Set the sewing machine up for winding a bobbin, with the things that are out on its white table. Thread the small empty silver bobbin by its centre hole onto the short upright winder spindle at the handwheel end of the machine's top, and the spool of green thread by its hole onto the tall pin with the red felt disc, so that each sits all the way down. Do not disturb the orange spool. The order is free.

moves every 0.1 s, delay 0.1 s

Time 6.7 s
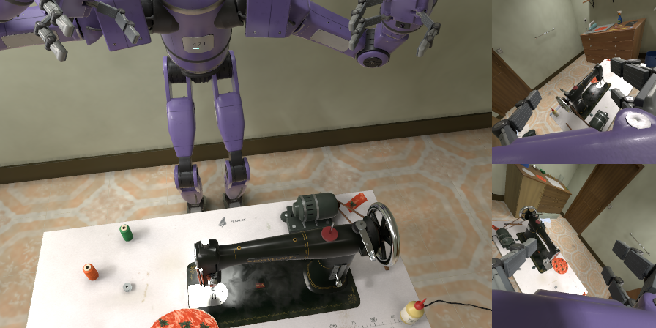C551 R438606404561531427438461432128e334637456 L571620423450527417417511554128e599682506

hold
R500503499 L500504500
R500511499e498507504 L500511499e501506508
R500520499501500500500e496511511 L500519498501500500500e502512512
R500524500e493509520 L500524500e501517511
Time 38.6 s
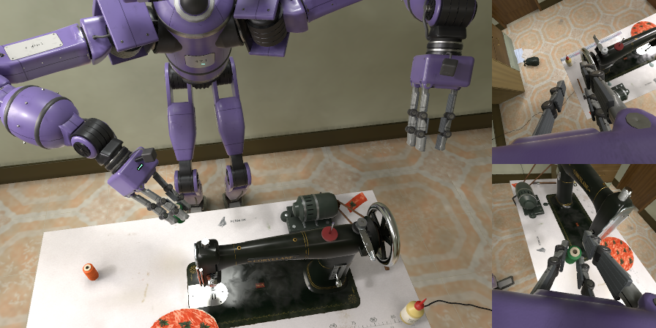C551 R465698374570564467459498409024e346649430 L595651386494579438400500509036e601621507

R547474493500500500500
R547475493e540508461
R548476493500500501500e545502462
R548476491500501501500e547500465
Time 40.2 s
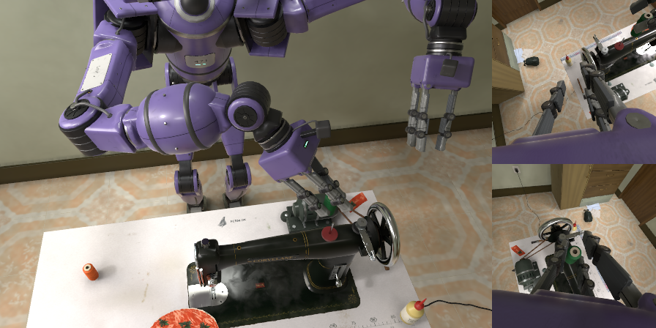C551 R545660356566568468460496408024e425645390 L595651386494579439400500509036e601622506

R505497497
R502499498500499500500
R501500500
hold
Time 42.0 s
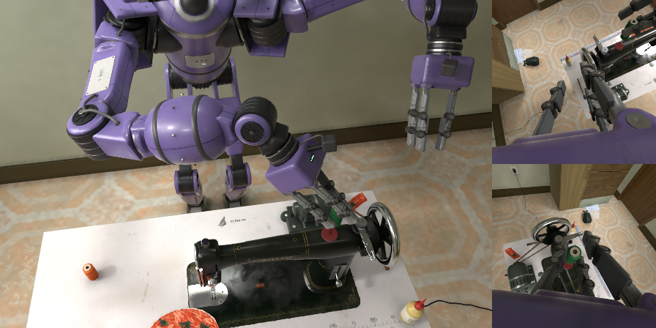C551 R547667353567567467460496409024e426649390 L595651387494579438400500509036e601622507

R500518500
R500517500
R500514500
R500511500
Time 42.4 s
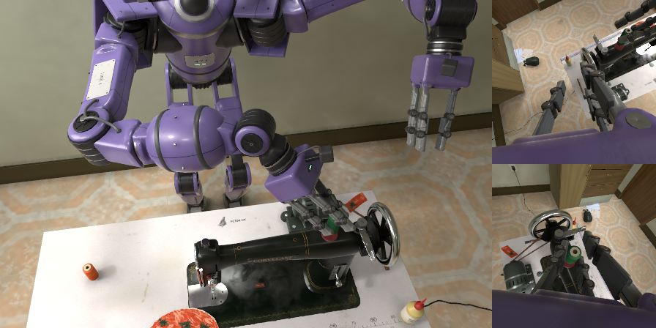C551 R547674353567567467460496409024e425653390 L595651386494579438400500509036e601622507

R500508500
R500504500
hold
hold
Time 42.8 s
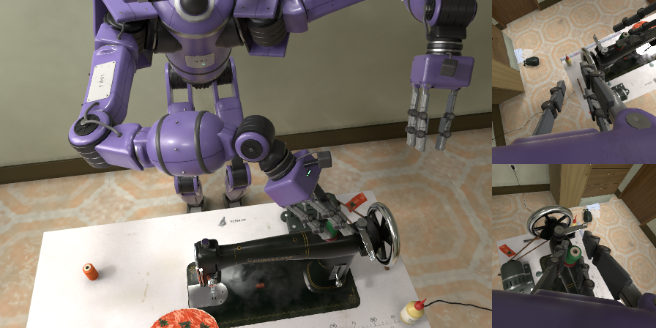C551 R547677353567566467460495409023e425655390 L595651387494579438400500509036e601622507

R500502500501500501523
hold
hold
hold
R500501500
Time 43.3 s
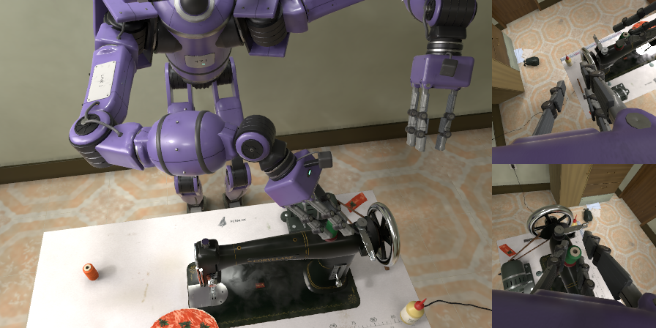C551 R547677353567567468460496409028e425655390 L595651387494579438400500509036e601622507

hold
R498497501
R495493502
R489487505
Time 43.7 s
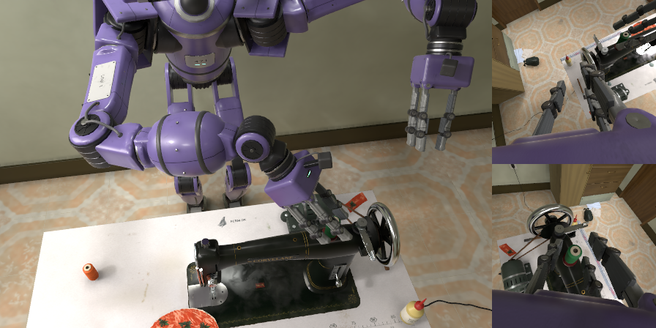C551 R547677353567567468460496409047e425655390 L595651387494579438400500509036e601622507

R482481509500501499500
R476474512501502498500e476486500
R471471514502502498500
R470471514501501498500
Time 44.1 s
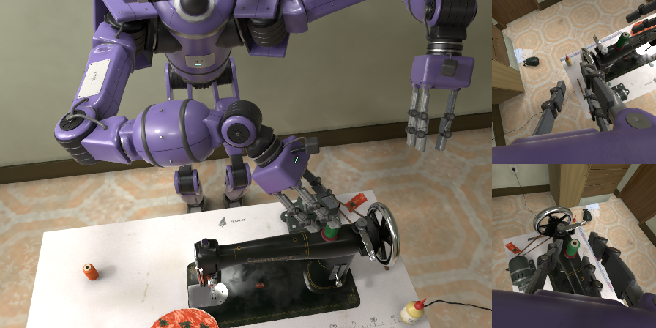C551 R539669357567566467458497409047e418651390 L595651386494579438400500509036e601622506

R473473513501501498500
R479481511501501498500
R487487507
R493494504
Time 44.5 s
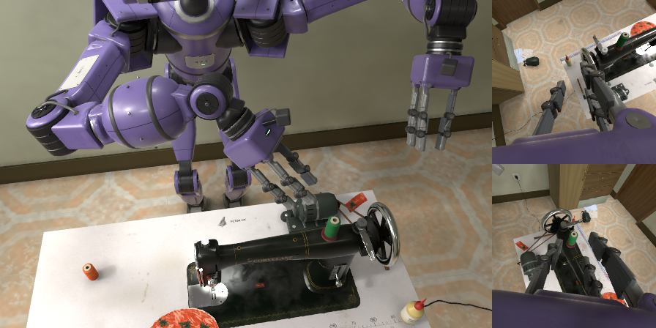C551 R528658362569564466456499410047e406647391 L595651387494579438400500509036e601623506

hold
hold
hold
hold
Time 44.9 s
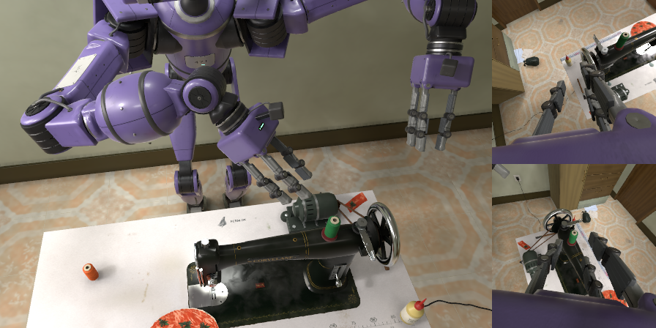C551 R526656363569564466456500410047e404646391 L595651386494579438400500509036e601623506

hold
hold
hold
hold
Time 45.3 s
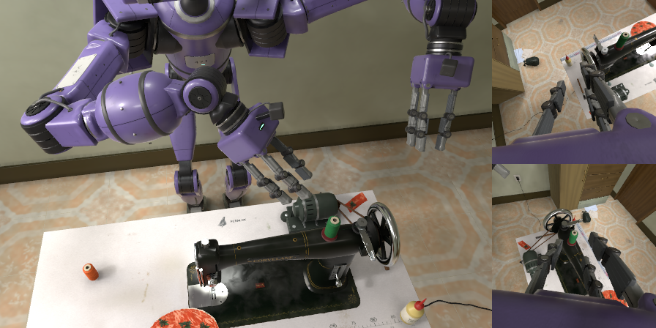C551 R526656363569564466456500410047e405646391 L595651386494579438400500509036e601623506

hold
hold
hold
hold
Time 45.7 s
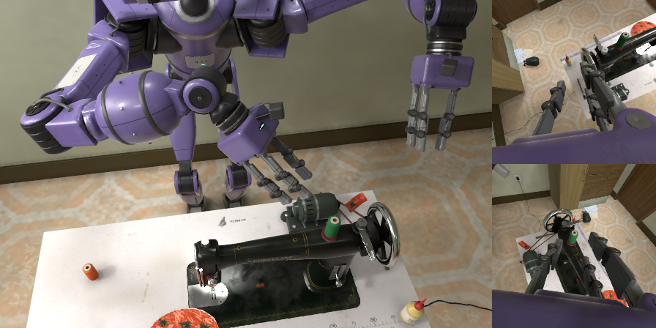C551 R526656363569564466456500410047e405646391 L595651386494579438400500509036e601623506

done
